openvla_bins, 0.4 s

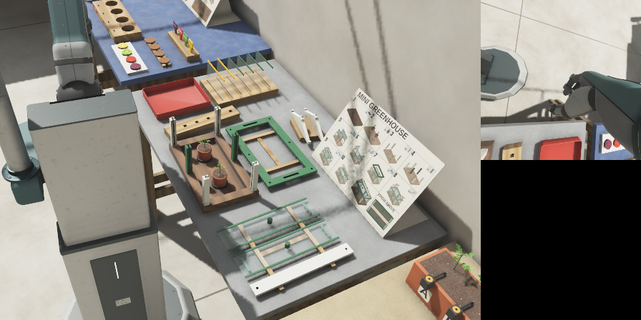R -493 -246 1735, 55 66 51, -82 32 48, 17, tips 24 38 124, 23 68 93, 4 73 97. Base. Camera 1233, 5 -73 -68

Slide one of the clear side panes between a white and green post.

129 128 128 128 128 128 46 128 128 128 128 128 128 128 128 128 156 126 104
